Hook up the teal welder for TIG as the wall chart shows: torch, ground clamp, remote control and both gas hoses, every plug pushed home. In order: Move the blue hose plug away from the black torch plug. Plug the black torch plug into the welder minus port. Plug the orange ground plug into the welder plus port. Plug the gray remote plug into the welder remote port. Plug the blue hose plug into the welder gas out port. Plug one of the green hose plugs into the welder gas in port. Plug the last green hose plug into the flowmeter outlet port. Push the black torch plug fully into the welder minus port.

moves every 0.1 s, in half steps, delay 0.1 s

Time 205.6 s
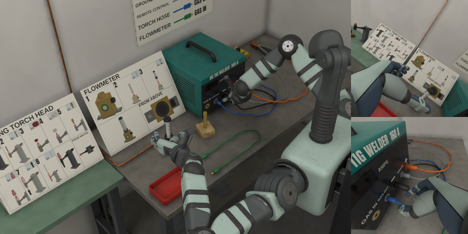C540 R544800633436566538569528567014t513521605i513558606m505537561r492533555e596713595 L484757534516523596598488486080t513510603i518411604m503411605r489410602e505745415

R506500460507466496500
R506500460506466494500
R506500458506466494500
R506502458509466495500
R504502459507464496500
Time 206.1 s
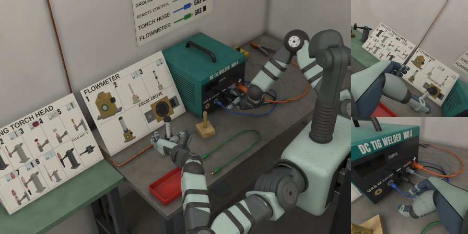C540 R545800620430568521545519587014t513521605i513558606m505536562r492533555e599710594 L484757534516523596598488486080t513510603i518411604m503411605r489410602e505745415

R501502462507464496500e519502513
R495506464508466498500e516508516
R487510464506466498500
R480512464506464500500
R476512465504464501500
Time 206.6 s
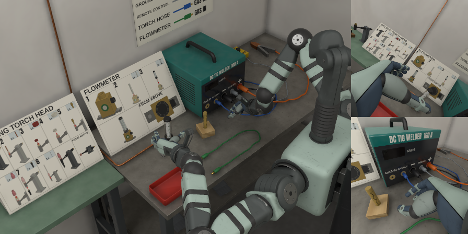C540 R543802609428570502513512598014t513521605i513558606m505536562r492533555e603712598 L484757534516523596598487486080t513510603i518411604m503411605r489410602e505745415

R475514468504464501500
R473514469505464503500
R473512467505464503500
R473512467507464502500
R473512467507464502500
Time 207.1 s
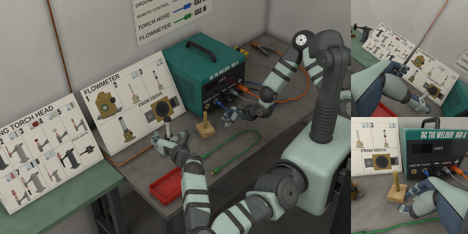C540 R535806600430569483483507598014t513521605i513558606m505536562r492533555e608718604 L484757534516523596598488486080t513510603i518411604m503411605r489410602e505745415

R473512467505464503500e516536524
R472512465505464503500e506536519
R472512465505464503500e495530512
R473512467505466503500e490526507
R476510470505468503500e487522504
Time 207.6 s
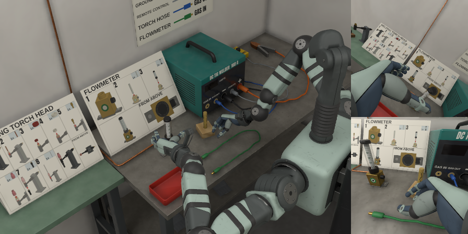C540 R526810589439570463448500586014t513521605i513558606m505536562r492533555e610727610 L484757534516523596598488486080t513510603i518411604m503411605r489410602e505745415

R482508476504474501500e488516502
R489504485503484501500
R495502491501492502500
hold
hold
